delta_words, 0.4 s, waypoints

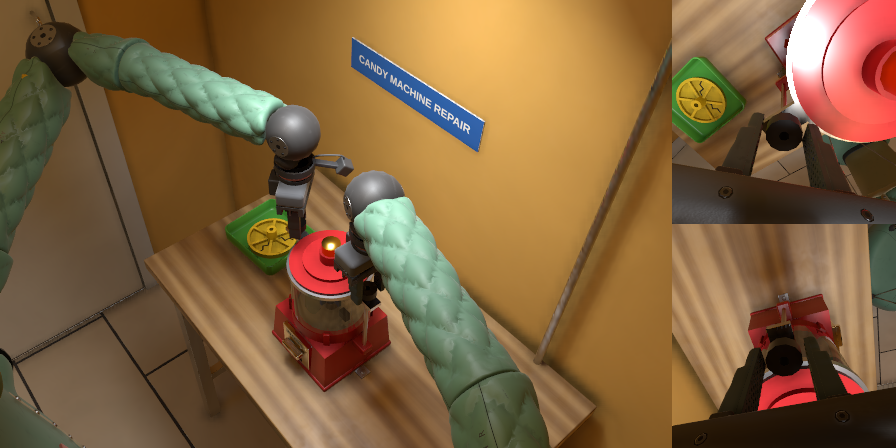R 59 856 660, 0 100 0, -80 0 -60, 39. L -65 855 812, 0 100 0, -15 0 -99, 39. Base. Camera 1121, 0 73 69, 100 -1 0

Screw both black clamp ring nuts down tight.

R right 0 ccw 52 L right 0 ccw 52 B500500500
